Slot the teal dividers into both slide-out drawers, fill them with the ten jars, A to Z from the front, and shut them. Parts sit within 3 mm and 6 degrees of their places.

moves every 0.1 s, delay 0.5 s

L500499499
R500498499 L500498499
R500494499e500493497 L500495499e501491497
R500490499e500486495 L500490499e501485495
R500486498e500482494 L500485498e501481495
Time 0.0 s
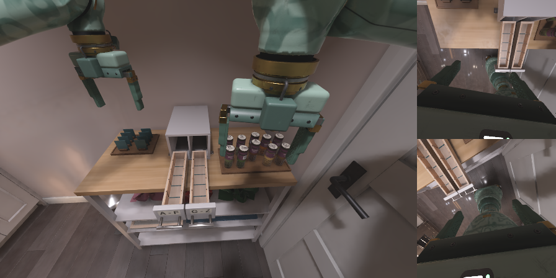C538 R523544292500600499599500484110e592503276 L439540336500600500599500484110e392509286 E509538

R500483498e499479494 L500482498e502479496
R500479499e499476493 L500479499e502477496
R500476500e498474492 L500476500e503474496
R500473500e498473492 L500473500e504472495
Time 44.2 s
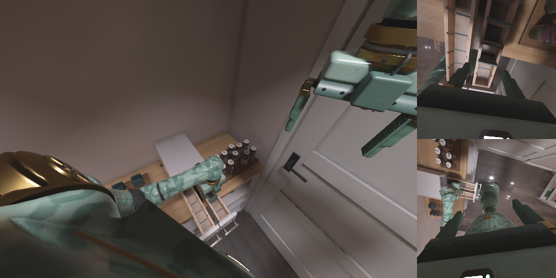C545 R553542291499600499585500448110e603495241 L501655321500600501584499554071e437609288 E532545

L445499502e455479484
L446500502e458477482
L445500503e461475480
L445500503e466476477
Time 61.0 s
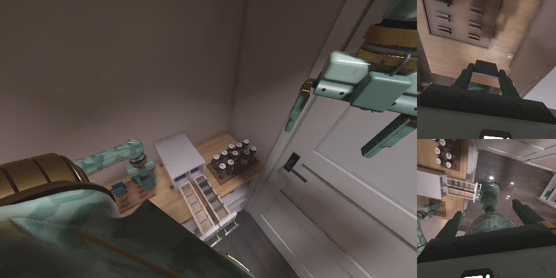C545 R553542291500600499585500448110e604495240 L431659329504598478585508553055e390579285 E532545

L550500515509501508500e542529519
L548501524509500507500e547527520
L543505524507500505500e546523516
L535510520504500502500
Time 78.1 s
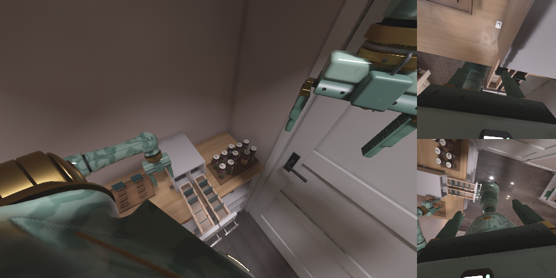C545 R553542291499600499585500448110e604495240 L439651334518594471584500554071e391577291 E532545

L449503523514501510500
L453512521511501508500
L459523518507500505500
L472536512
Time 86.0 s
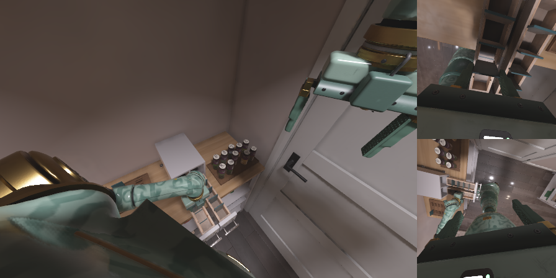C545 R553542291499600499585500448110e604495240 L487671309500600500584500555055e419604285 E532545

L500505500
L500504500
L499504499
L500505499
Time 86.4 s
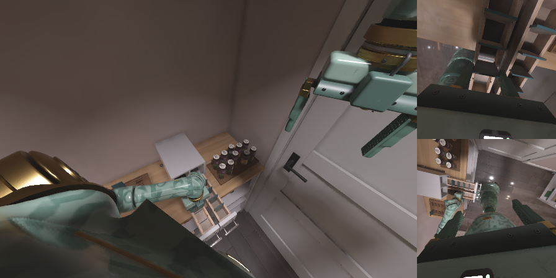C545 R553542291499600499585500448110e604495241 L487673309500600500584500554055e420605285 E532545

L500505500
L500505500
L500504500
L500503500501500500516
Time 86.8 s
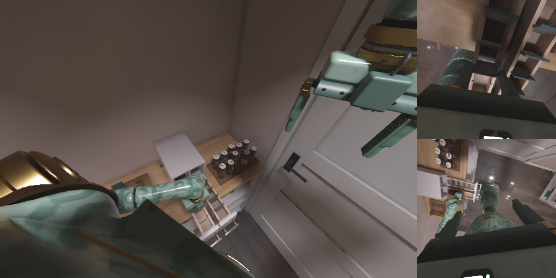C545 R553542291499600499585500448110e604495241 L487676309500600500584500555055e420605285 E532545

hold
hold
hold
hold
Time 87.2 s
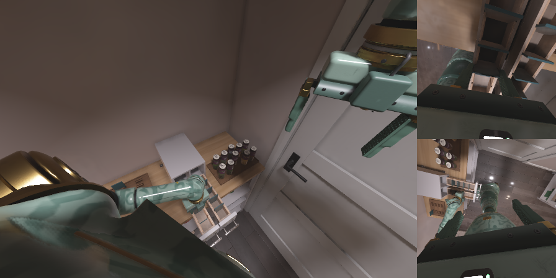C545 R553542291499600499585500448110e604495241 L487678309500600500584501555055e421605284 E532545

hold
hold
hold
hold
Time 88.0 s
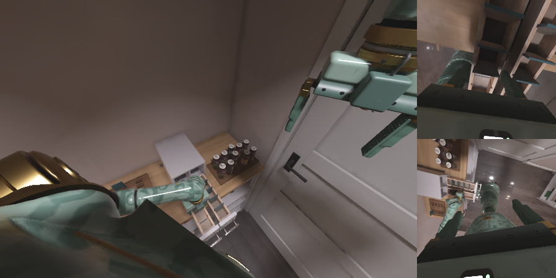C545 R553542291499600499585500448110e604495241 L487679309500600500584500555071e421605284 E532545

L488451505
L476458511
L464472516
L455486520
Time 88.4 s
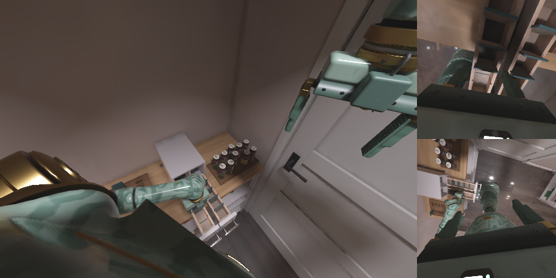C545 R553542291499600499585500448110e604495241 L487670309500600501584500555071e418604286 E532545

L451495522
L452499521
L460499518e475471498
L470499514
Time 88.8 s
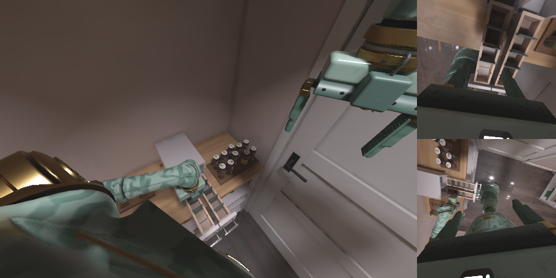C545 R553542291499600499585500448110e603495241 L480651312500600501584499554071e408595291 E532545

L483500508500501501500
hold
hold
hold
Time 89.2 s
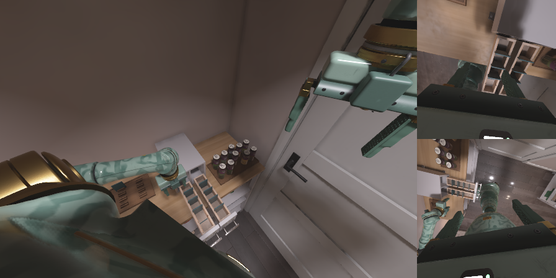C545 R553542291499600499585500448110e604495240 L459649321500600500584500555071e393580291 E532545

hold
hold
L499500499
hold
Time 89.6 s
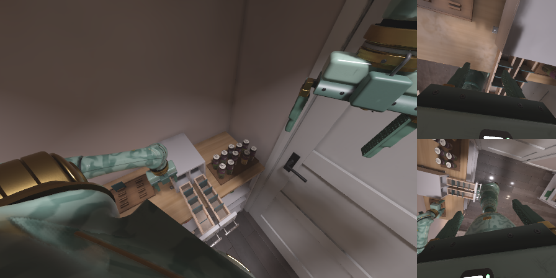C545 R553542291499600499585500448110e604495240 L453649324500600500584500554071e391577291 E532545

hold
hold
L500499502
L497500510502500500500
L491501525504500500500e502505497
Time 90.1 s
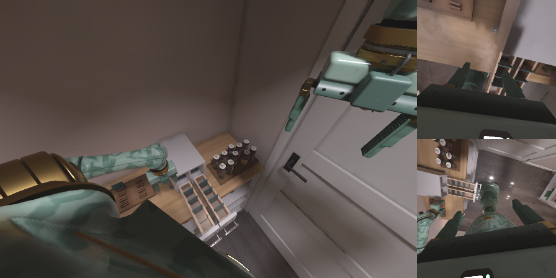C545 R553542291499600499585500448110e604495241 L453649324499600500584500554071e391577291 E532545

L483500541506501501500e504510495
L472499554509502502500e505511495
L459499561510501503500e506512494
L445499561508500504500e508515493
L431500554506500505500e509516492
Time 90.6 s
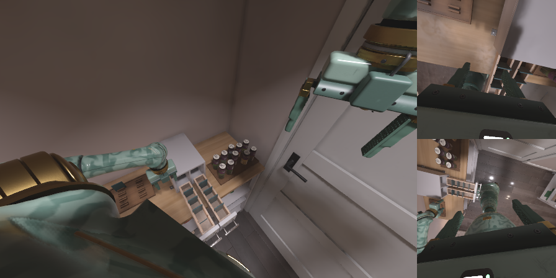C545 R553542291499600499585500448110e604495241 L450649332499600504584498554071e391577291 E532545

L419504540504499506500e509517490
L412511521501498505500e510517489
L413519500497498503500e510516488
L421527480495498501500e510515488
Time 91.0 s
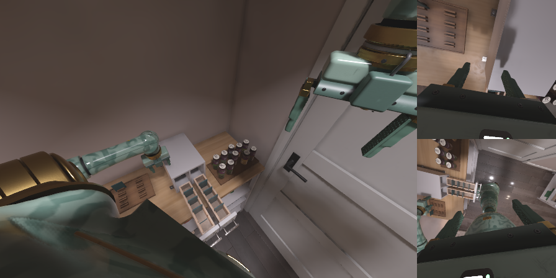C545 R553542291499600499585500448110e604495240 L433649355496599515585496552071e394583288 E532545

L434532466493499499500e510515488
L449534458492500498500e509513490
L464532456493500497500e508511491
L478526462494500496500e507508492
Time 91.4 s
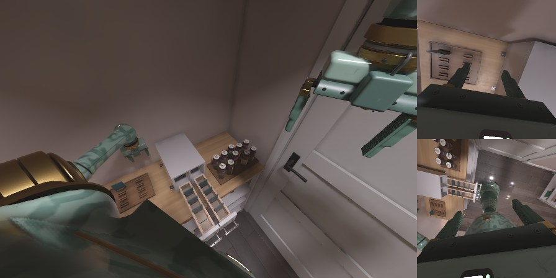C545 R553542291499600499585500448110e604495240 L397654364492599515584499554071e398590284 E532545

L488519472496500497500e505505495
L495510485498500499500e503504497
hold
hold
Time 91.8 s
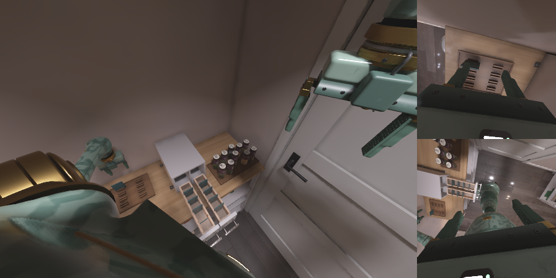C545 R553542291499600499585500448110e604495240 L375668348497600504584500554071e402595280 E532545

hold
L500509500499500500500
L501518501
L502520501499500500500
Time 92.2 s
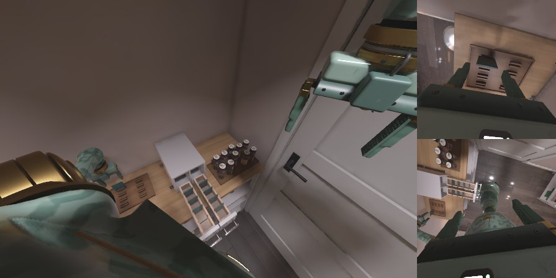C545 R553542291499600499585500448110e604495241 L372673340500600500584500554071e403597278 E532545

L501516501
L500511500
L500506499
hold
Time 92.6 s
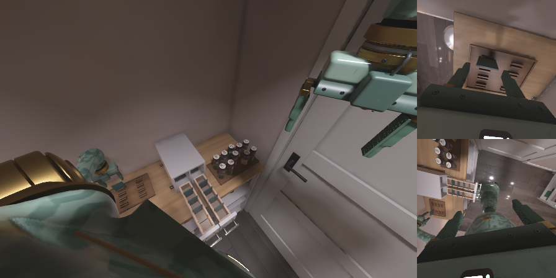C545 R553542291500600499585500448110e604495241 L372679341500600499584500554071e405597281 E532545

L500501500
L500500500500500500476
hold
hold
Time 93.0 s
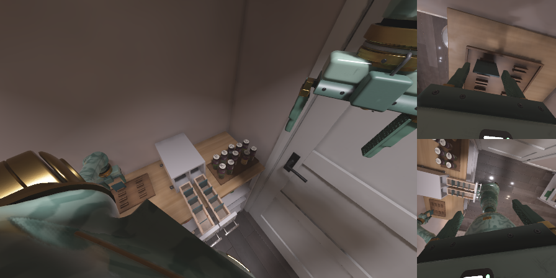C545 R553542291499600499585500448110e604495240 L372683341500600499584501554071e406596286 E532545

hold
L500500500
hold
hold
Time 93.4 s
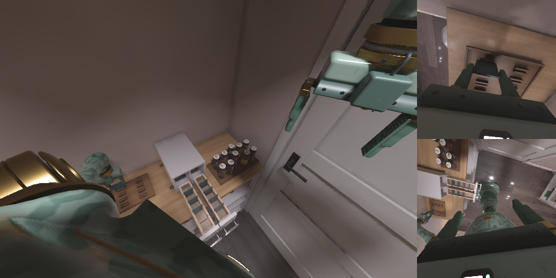C545 R553542291499600499585500448110e604495241 L372683341500600499584501554055e406596286 E532545

hold
L500486500
L501471500
L502458498
L506452497500499499500
L521461491499499499500
L538476486497500500500
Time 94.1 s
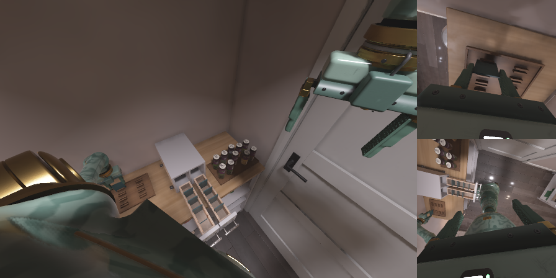C545 R553542291499600499585500448110e604495240 L372679341500600499584501554055e405596284 E532545

L549489482494500499500
L553496480492500496500
L554499479489500495500
L554499478487500494500
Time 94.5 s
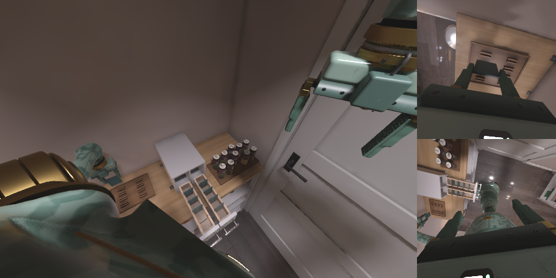C545 R553542291500600499585500448110e604495241 L377663339500600499584500554055e403598273 E532545

L554499478486501494500
L554499479487501494500
L554498480489501495500e494496503
L554498480491501497500e492495503
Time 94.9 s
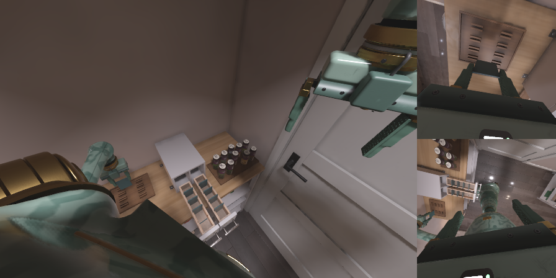C545 R553542291500600499585500448110e604495241 L401660330504599486584504554055e408603266 E532545

L553499479494500499500
L553499480498500500500e508505497
L552498482502501503500e514508494
L552499483505501505500e518510494
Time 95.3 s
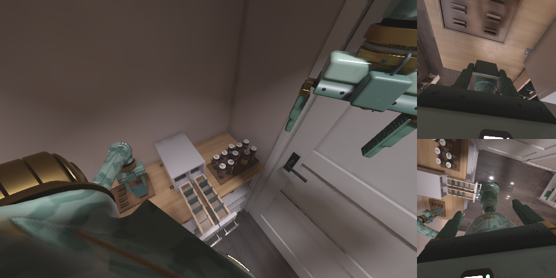C545 R553542291500600499585500448110e603495240 L425659322510595469586508551055e410604266 E532545

L551499484508500507500e522512493
L550499484509500508500e526513492
L550499485510500508500e530513493
L550499485510501507500e533512493
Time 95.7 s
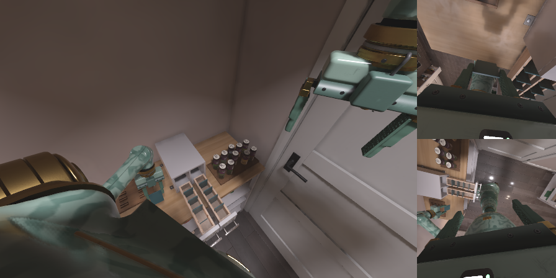C545 R553542291500600499585500448110e604495241 L448659314506595469586512550055e412605265 E532545

L550498485509500506500
L549499484507500504500e541510490
L545505485505500502500
L539510487
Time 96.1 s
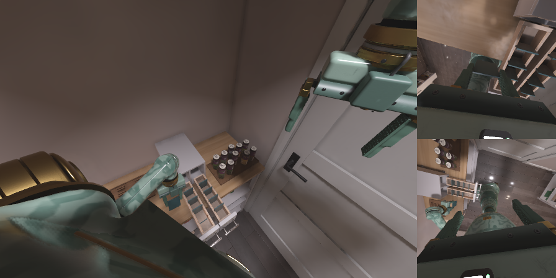C545 R553542291500600499585500448110e604495241 L470659307493598483584515552055e424611262 E532545

L524514492
L510515496500500500500
L502510499
hold
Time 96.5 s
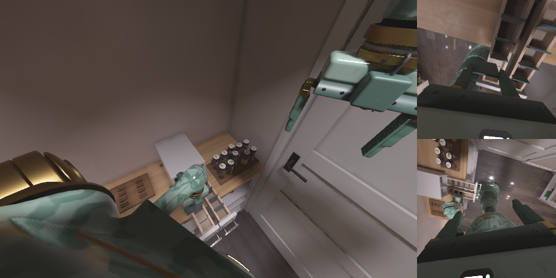C545 R553542291499600499585500448110e603495241 L490660301487599492583515553055e440615259 E532545

L499500500
hold
hold
L501501499500501500500
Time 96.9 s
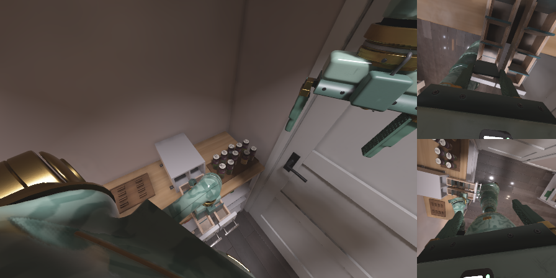C545 R553542291500600499585500448110e604495240 L495665299487599492583515553055e443615261 E532545

L501502498500502500500
L501502499
L500503500
L500504500
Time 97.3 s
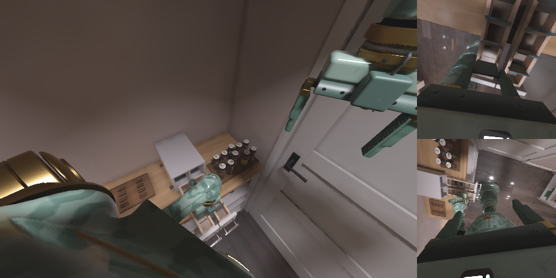C545 R553542291499600499585500448110e603495241 L495665299487599492583515553055e443615261 E532545

L500504500
hold
L501501501501500499500
L500502500502500496500
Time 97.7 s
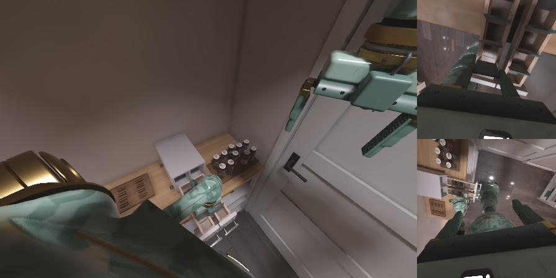C545 R553542291499600499585500448110e604495241 L495666299487599493584515552055e443615262 E532545

L499502499503500494500
L499502499504500494500
L499503499504500495500
L498503499503501495500
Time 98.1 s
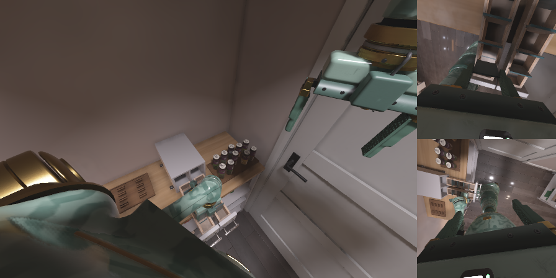C545 R553542291499600499585500448110e604495241 L495668299488599493584514552055e442615263 E532545

L499503499502500496500
L499504499501500498500
L500505500e495498504
L500505500500500500490
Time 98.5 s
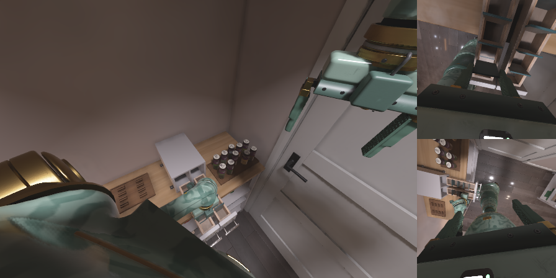C545 R553542291500600499585500448110e604495241 L495669298497600499585503552055e435614263 E532545

L500505500
L500505500
L500505500
L500505500
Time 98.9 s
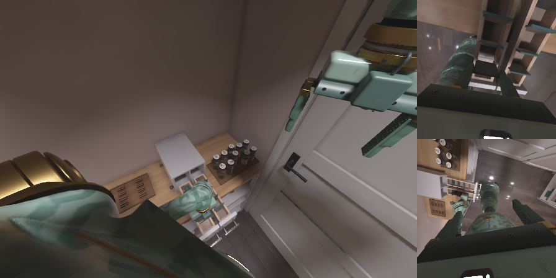C545 R553542291499600499585500448110e604495241 L494671298499600500585500552055e431613263 E532545

L500505500
L500504500
L500504500
L500505500
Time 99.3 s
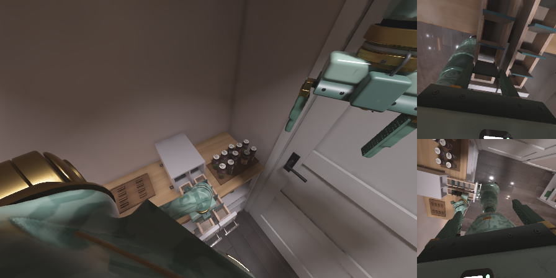C545 R553542291499600499585500448110e604495241 L494673298499600500585500552055e430613264 E532545

L500505500
L500505500
L500505500
L500505500
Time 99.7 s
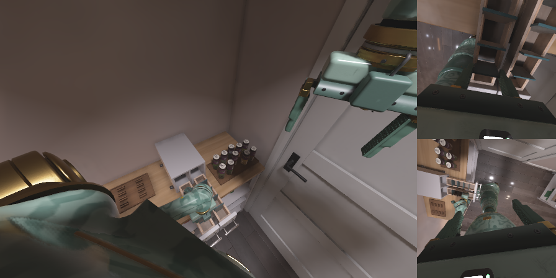C545 R553542291499600499585500448110e604495241 L494676298499600500585500552055e431613264 E532545

L500503500500500500516
L500501500
hold
hold
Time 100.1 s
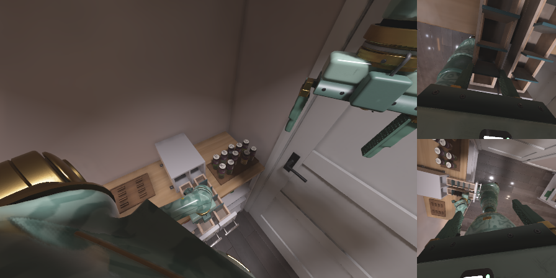C545 R553542291499600499585500448110e604495241 L494678298499600500585500552055e431613264 E532545

hold
hold
L500488500
L499475501
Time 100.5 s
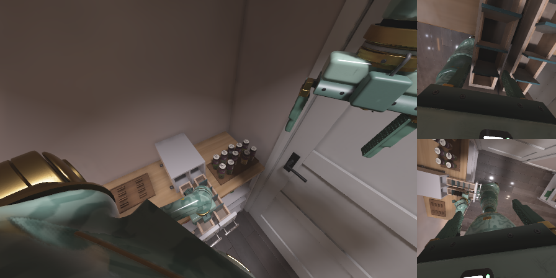C545 R553542291499600499585500448110e604495241 L494679298499600500585500552071e431613264 E532545

L494467508500502500500e495499502
L488464516500505500500
L483474524500507500500
L481487528499508500500
